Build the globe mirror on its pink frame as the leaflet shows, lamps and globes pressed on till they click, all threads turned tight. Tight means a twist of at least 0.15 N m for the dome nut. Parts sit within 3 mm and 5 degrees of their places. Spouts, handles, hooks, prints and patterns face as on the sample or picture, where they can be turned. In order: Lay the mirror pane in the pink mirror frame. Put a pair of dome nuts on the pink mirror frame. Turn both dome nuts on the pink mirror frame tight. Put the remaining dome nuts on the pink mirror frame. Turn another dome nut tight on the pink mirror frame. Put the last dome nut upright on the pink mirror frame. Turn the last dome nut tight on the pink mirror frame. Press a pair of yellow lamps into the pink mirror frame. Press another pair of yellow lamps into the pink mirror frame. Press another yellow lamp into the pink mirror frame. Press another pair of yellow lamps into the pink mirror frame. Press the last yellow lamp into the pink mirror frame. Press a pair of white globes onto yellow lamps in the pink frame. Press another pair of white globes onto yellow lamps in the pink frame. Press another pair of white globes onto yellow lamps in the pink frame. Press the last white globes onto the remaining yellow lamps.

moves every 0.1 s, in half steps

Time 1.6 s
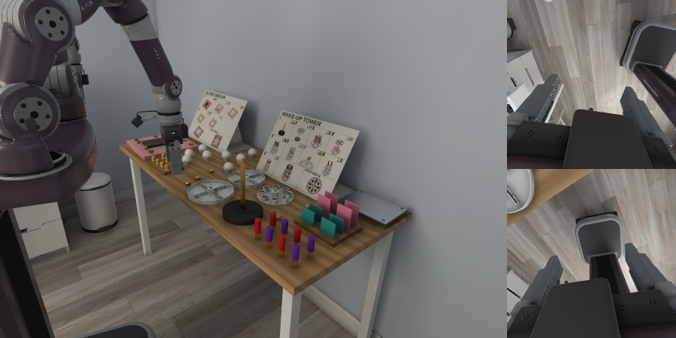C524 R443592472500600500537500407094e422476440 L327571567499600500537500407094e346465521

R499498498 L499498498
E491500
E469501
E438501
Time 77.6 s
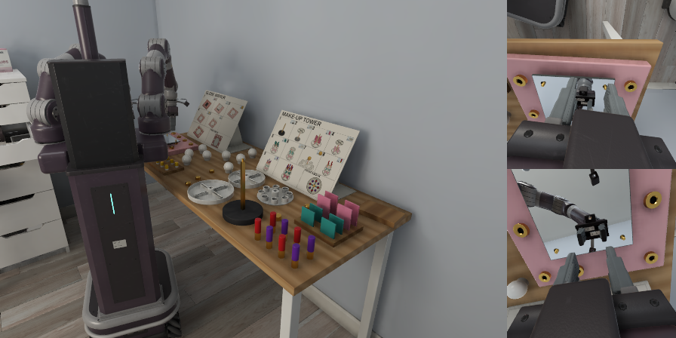C524 R384625681493600496444499583042e390517635 L337624660506600504457499590042e321524604

R423494419500514496500 L442492566499570510500
R423498419500514496500 L444498564499564510500
R423500417502514496500 L456500551499552508500
R425498419502512496500 L470498535500536504500
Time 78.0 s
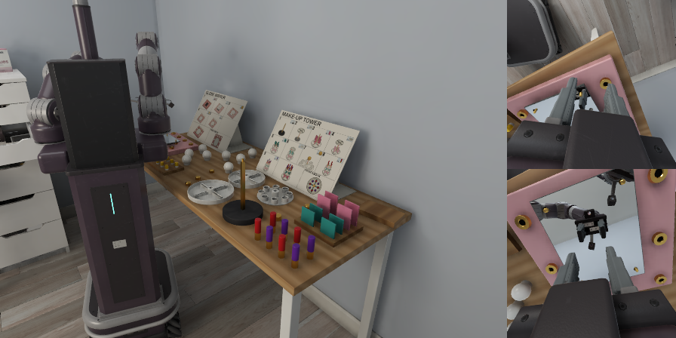C524 R368624664496600499453500588042e381511624 L326624673501600500501500600042e317532613

R427498419500512496500 L484498516502518502500
R432498426500512496500
R446500441500510498500e478496479 Le501494506
R463500457500506498500e478496483 L500498498500500500500e502496504
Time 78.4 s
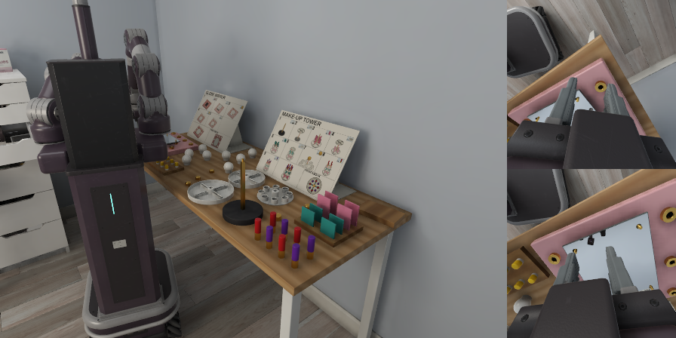C524 R354624650500600500460500592042e374509616 L324623675500600500510500600042e317533615

R480500478500504500500
hold
R498498498
hold
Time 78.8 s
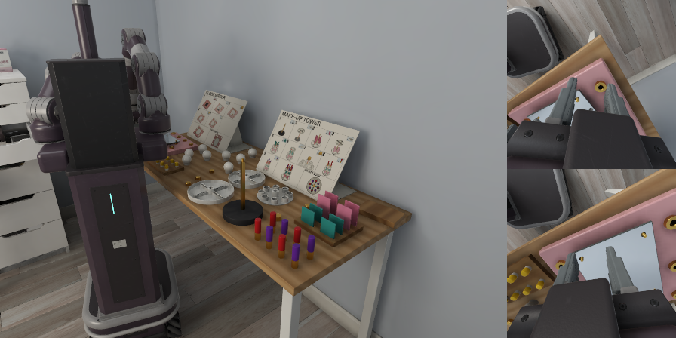C524 R351624647500600500462500592042e372508615 L324624676500600500510500600042e317533615

hold
hold
R498498498 L498498498
R496498498
L498498498
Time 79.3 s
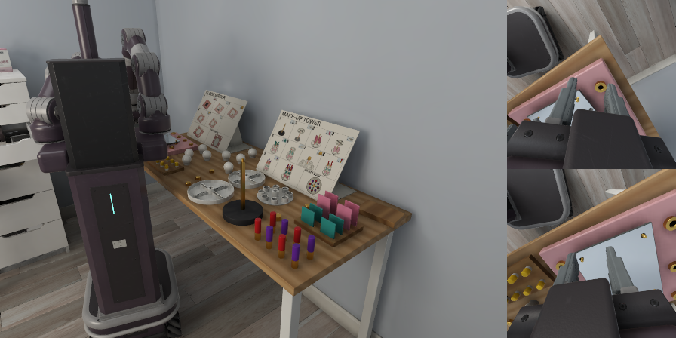C524 R351624647500600500462500592042e372508615 L324623676500600500510500600042e316533615

hold
hold
B500500498
B499501493
B499501486
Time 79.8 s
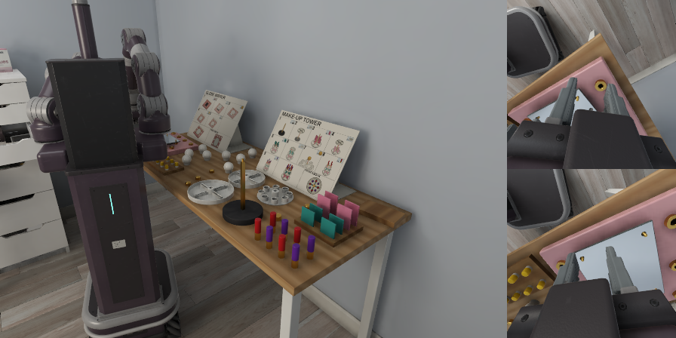C524 R352624647500600500463500593042e372508615 L325624676500600500511500599042e317533615

B498502478
B497502470
B496503463
B496504456
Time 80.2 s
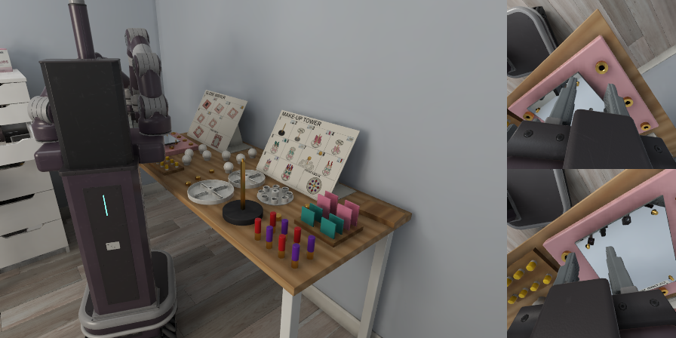C524 R361624645500600500472500596042e377508612 L336623677500600500520500598042e322533617

B495505450
B495505444
B494505438
B494506432
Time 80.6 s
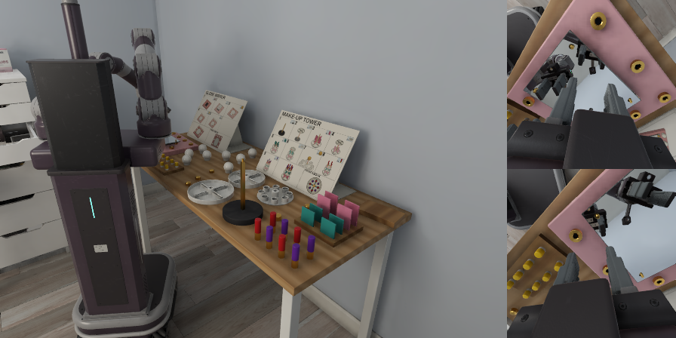C524 R375624641500600500489500599042e385508605 L357624675500600500537500593042e332533619

B493506427
B493507424
B492507421
B492507418
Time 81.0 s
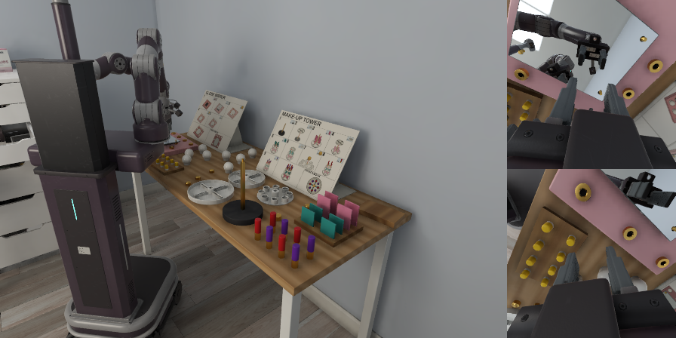C524 R393624630500600500511500599042e395508593 L383624668500600500557500582042e346533619

B492507416
B492508414
B492508413
B492508414
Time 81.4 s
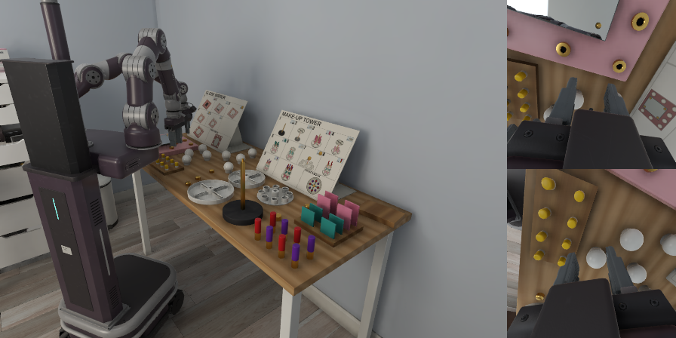C524 R408624616500600500533500594042e403508578 L407624656500600500573500568042e361533615

B492508414
B492508415
B493507419
B493507421
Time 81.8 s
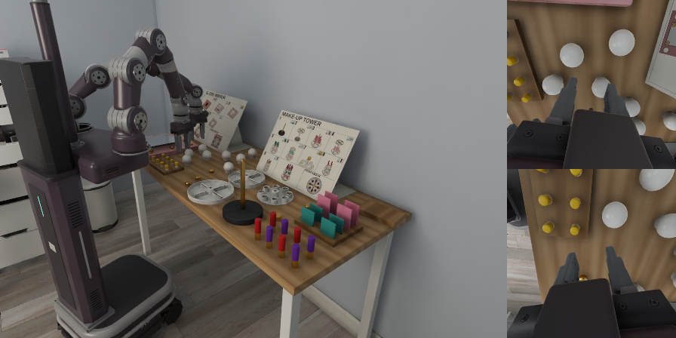C524 R422624595500600500557500582042e406508562 L431623633500600500589500545042e375533608

B493507425
B493506428
B494506433
B494505439
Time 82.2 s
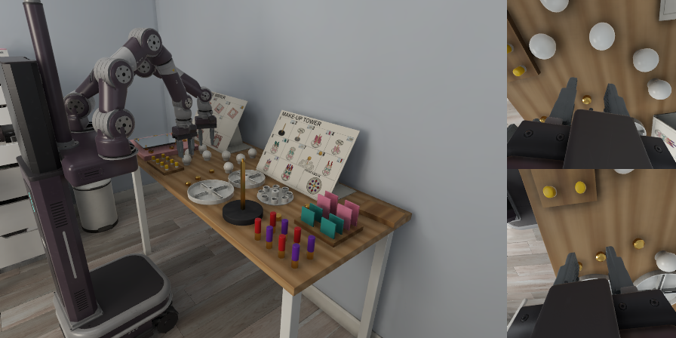C524 R428624577500600500573500568042e406508548 L445623612500600500597500526042e385533599

B495505445
B496504451
B496504458
B496503465
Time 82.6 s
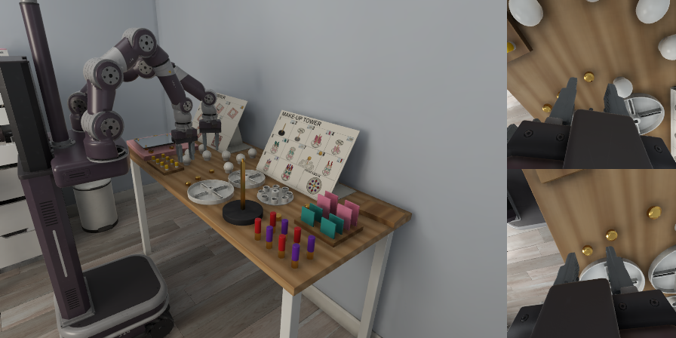C524 R430624564500600500582500558042e404508538 L452624597500600500599500512042e391533592

B497503472
B498502479
B499501487
hold
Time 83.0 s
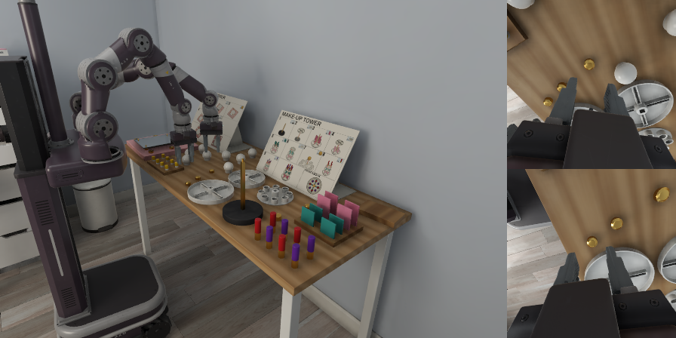C524 R430624559500600500585500553042e402508534 L454623591500600500600500507042e393533588

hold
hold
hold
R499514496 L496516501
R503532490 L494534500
